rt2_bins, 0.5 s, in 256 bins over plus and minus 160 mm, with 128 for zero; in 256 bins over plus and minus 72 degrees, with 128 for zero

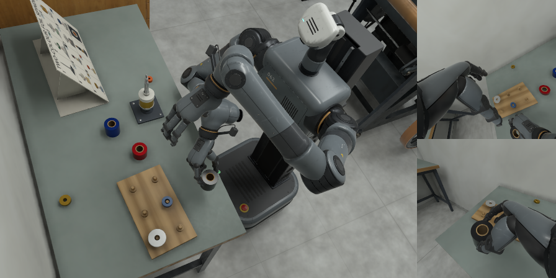R 457 74 927, -10 53 -84, 99 11 -5, 32, tips 15 12 124, 26 77 125, 6 45 64, -13 42 57. L 534 13 1235, 0 0 -100, -100 0 0, 96, tips 17 13 122, 29 -106 123, 6 -107 125, -18 -107 121. Base. Camera 870 414 2058, -38 -35 -86, -82 55 14

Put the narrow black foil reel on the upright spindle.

0 128 43 168 128 128 128 210 129 129 128 128 128 128 128 128 128 128 129 127 128 128 128 128 128 128 0 128 128 128 128 128 128 128 128 128 128 128 128 128 128 128
